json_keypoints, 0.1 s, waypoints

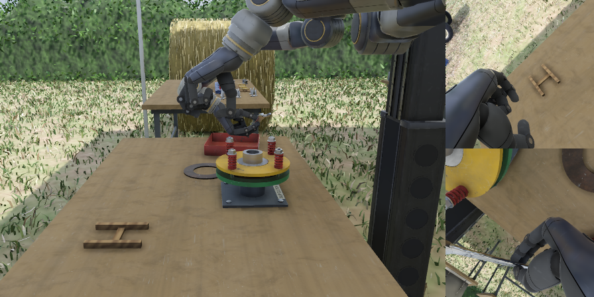R 279 -209 161, -100 1 2, -2 10 -99, 1, tips 8 37 122, 20 50 124, 4 55 125, -9 38 59, -21 38 55. L 427 271 273, 0 0 -100, -99 17 0, 17, tips 17 -24 107, 17 -70 108, 6 -43 74, -10 -40 66, -22 -39 60. Base. Camera 421 985 424, -3 -96 -28, -100 3 -1
{"right": {"points": [398.8, -210.0, 158.4, 279.1, -210.2, 171.7, 278.6, -208.1, 150.8], "thumb": [8.4, 36.7, 122.1], "index": [19.6, 50.0, 123.6], "middle": [3.7, 55.5, 125.4], "ring": [-9.4, 37.8, 59.3], "little": [-20.9, 37.8, 54.6]}, "left": {"points": [426.8, 271.5, 393.2, 408.3, 274.5, 273.2, 445.0, 268.1, 273.2], "thumb": [17.3, -24.2, 106.7], "index": [17.2, -69.9, 108.1], "middle": [6.4, -43.2, 73.9], "ring": [-10.1, -40.3, 65.6], "little": [-21.6, -38.8, 59.6]}, "base": [0.0, 0.0, 0.000]}

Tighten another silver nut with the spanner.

{"right": {"points": [401.1, -204.5, 149.5, 281.2, -206.3, 160.6, 281.0, -203.9, 140.7], "thumb": [9.7, 43.3, 120.1], "index": [19.6, 41.1, 119.5], "middle": [3.9, 53.5, 125.4], "ring": [-9.6, 37.9, 59.2], "little": [-20.5, 37.8, 54.7]}, "left": {"points": [426.9, 271.2, 393.1, 408.1, 274.8, 273.1, 445.7, 267.7, 273.1], "thumb": [17.4, -24.3, 106.7], "index": [17.2, -69.9, 108.0], "middle": [6.4, -43.2, 74.1], "little": [-20.7, -39.1, 60.1]}, "base": [-0.1, 0.0, 0.000]}
